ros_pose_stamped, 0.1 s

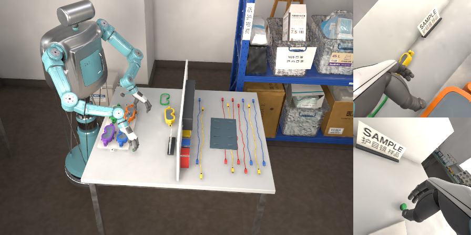R 593 -281 39, 0 0 -100, 92 -39 -1, 30, tips 15 24 125, 21 69 126, 4 70 125. L 463 41 60, -5 -1 -100, -97 -24 5, 66, tips 15 -6 125, 21 -87 126, 4 -87 125. Base. Camera 1545 -1636 1483, -35 72 -60, 90 44 1
right_pose: {position: {x: 0.5927, y: -0.2811, z: 0.0388}, orientation: {x: -0.833, y: -0.554, z: 0.001, w: 0.003}}
right_gripper: {position: 0.0301}
right_thumb: {thumb_x: 0.0154, thumb_y: 0.0243, thumb_z: 0.1246}
right_index: {index_x: 0.0209, index_y: 0.0691, index_z: 0.1258}
right_middle: {middle_x: 0.0039, middle_y: 0.0696, middle_z: 0.1253}
left_pose: {position: {x: 0.4629, y: 0.0407, z: 0.0599}, orientation: {x: 0.786, y: -0.618, z: -0.017, w: 0.018}}
left_gripper: {position: 0.0660}
left_thumb: {thumb_x: 0.0151, thumb_y: -0.0063, thumb_z: 0.1247}
left_index: {index_x: 0.0209, index_y: -0.0874, index_z: 0.1255}
left_middle: {middle_x: 0.0042, middle_y: -0.0872, middle_z: 0.1255}
base: {forward: 0.0000, left: 0.0000, turn_left: 0.000}

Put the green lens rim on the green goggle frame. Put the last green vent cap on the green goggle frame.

right_pose: {position: {x: 0.5936, y: -0.2797, z: 0.0339}, orientation: {x: -0.835, y: -0.550, z: 0.001, w: 0.000}}
right_gripper: {position: 0.0303}
right_thumb: {thumb_x: 0.0153, thumb_y: 0.0241, thumb_z: 0.1247}
right_index: {index_x: 0.0208, index_y: 0.0692, index_z: 0.1258}
right_middle: {middle_x: 0.0039, middle_y: 0.0690, middle_z: 0.1253}
left_pose: {position: {x: 0.4704, y: 0.0979, z: 0.0569}, orientation: {x: 0.799, y: -0.601, z: -0.015, w: 0.015}}
left_gripper: {position: 0.0669}
left_thumb: {thumb_x: 0.0152, thumb_y: -0.0057, thumb_z: 0.1247}
left_index: {index_x: 0.0209, index_y: -0.0878, index_z: 0.1255}
left_middle: {middle_x: 0.0043, middle_y: -0.0874, middle_z: 0.1254}
base: {forward: -0.0002, left: 0.0001, turn_left: 0.000}
